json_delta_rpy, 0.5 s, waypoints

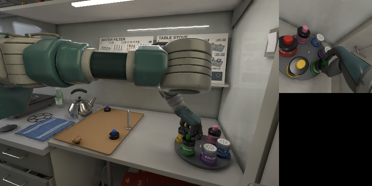R 396 -552 963, -1 0 -100, -26 -96 0, 18, tips 14 29 124, 25 60 125, 6 64 124, -10 43 56, -22 41 51. Base. Camera -174 -502 1303, 92 29 -27, 31 -95 0

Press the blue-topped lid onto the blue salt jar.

{"arm": {"position": {"x": 0.9, "y": 24.3, "z": 67.8}, "rotation": {"roll": -0.1, "pitch": -0.1, "yaw": 7.2}, "grip": 0.35, "thumb": {"thumb_x": 1.0, "thumb_y": -7.2, "thumb_z": 0.0}, "index": {"index_x": 0.0, "index_y": 10.6, "index_z": 0.1}, "middle": {"middle_x": 0.0, "middle_y": 8.4, "middle_z": 0.2}, "ring": {"ring_x": 0.0, "ring_y": -1.7, "ring_z": 6.0}, "little": {"little_x": 0.4, "little_y": -1.6, "little_z": 4.8}}, "base": {"forward": 0.0, "left": -0.1, "turn_left": 0.0}}
